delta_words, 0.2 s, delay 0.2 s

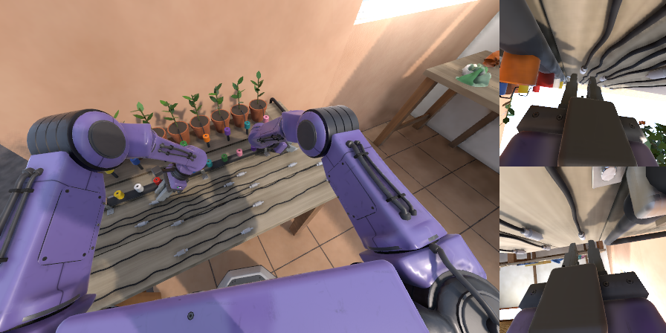R 183 614 541, 70 64 32, -42 0 91, 22. L -336 615 302, -69 64 -34, 44 0 -90, 22. Base. Camera 657, 0 82 57, 100 0 0

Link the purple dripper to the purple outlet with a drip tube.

R right 21 down 17 away 11 tipaway 0 L left 26 down 17 near 8 ccw 1 B500500500
